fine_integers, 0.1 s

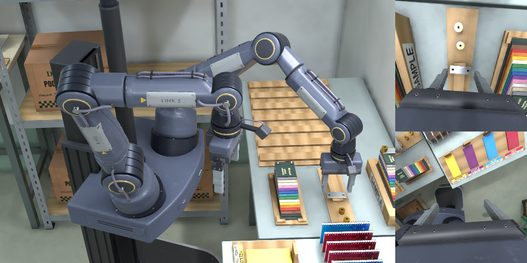R 358 -226 313, 0 0 -100, 0 -100 0, 110. L 598 101 34, 0 0 -100, -95 -31 0, 64. Base. Camera 651 -1148 1170, -29 74 -61, 94 34 -4
35810,-22646,31321,31415,-1,-34,11000,59835,10138,3382,-25422,18452,10,6372,0,0,0

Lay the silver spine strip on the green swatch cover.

35802,-22651,31322,31410,-1,-42,11000,59941,10173,2958,-25343,18564,26,6372,5,1,1
